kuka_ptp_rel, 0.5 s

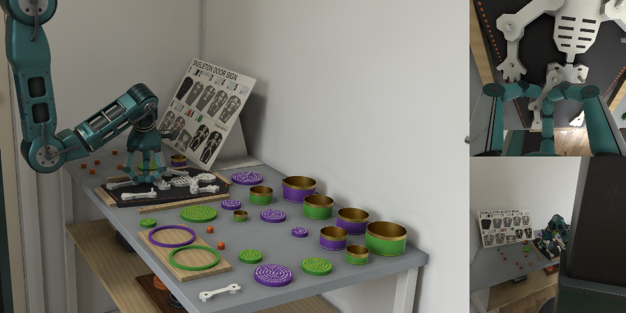R joints -35 -4 124 32 -101 127, 284 200 19, 2 -7 -100, 16 -98 7, 8, tips 0 -20 136, 7 4 136, -7 4 136. Torso joints 641. Base. Camera 658 -1321 593, -9 95 -30, 99 10 4

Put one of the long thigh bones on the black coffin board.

PTP_REL {A1 -0.01, A2 0.08, A3 0.12, A4 0.02, A5 -0.17, A6 0.11}
GRIP(10.8)
SET_thumb({thumb_x 0.0, thumb_y -5.8, thumb_z 1.6})
SET_index({index_x 3.1, index_y 4.0, index_z 2.2})
SET_middle({middle_x -5.1, middle_y 2.1, middle_z 2.2})
